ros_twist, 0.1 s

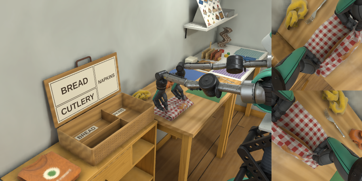R 595 -58 849, -60 -4 -80, 80 6 -60, 0, tips 17 37 124, 21 51 126, 4 49 125, -13 49 122, -28 52 110. L 605 129 860, -59 14 -79, -77 18 61, 0, tips 13 -41 124, 22 -48 125, 3 -49 126, -12 -47 122, -28 -49 109. Base. Camera -87 1342 1712, 54 -70 -46, -80 -61 0

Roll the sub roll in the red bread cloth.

right_twist: {linear: {x: 0.000, y: 0.000, z: 0.000}, angular: {x: 0.00, y: 0.00, z: 0.00}}
right_gripper: {position: 0.029}
right_thumb: {thumb_x: -0.011, thumb_y: -0.083, thumb_z: 0.007}
right_index: {index_x: 0.005, index_y: 0.054, index_z: 0.002}
right_middle: {middle_x: -0.008, middle_y: 0.136, middle_z: 0.019}
right_ring: {ring_x: -0.003, ring_y: 0.039, ring_z: -0.007}
right_little: {little_x: 0.014, little_y: 0.033, little_z: -0.002}
left_twist: {linear: {x: 0.000, y: 0.000, z: 0.000}, angular: {x: 0.00, y: 0.00, z: 0.00}}
left_gripper: {position: 0.000}
left_thumb: {thumb_x: 0.000, thumb_y: 0.000, thumb_z: 0.000}
left_index: {index_x: 0.000, index_y: 0.000, index_z: 0.000}
left_middle: {middle_x: 0.000, middle_y: 0.000, middle_z: 0.000}
left_ring: {ring_x: 0.000, ring_y: 0.000, ring_z: 0.000}
left_little: {little_x: 0.000, little_y: 0.000, little_z: 0.000}
cmd_vel: {linear: {x: 0.000, y: 0.000}, angular: {z: 0.00}}
